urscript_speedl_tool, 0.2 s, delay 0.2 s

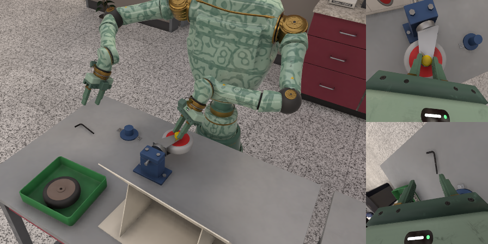R -336 823 1104, -37 89 -27, 59 45 67, 60. L 29 839 950, -45 86 -24, -47 0 88, 26. Base. Camera 966, 4 64 77, 100 -6 0

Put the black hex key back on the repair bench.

speedl(in_tool([0.000, 0.000, 0.000, 0.00, 0.00, 0.00]), a=5) # right
rq_move(116) # right
speedl(in_tool([-0.006, 0.000, 0.009, 0.00, 0.00, 0.00]), a=5) # left
rq_move(254) # left
set_base([0.000, 0.000, 0.00])
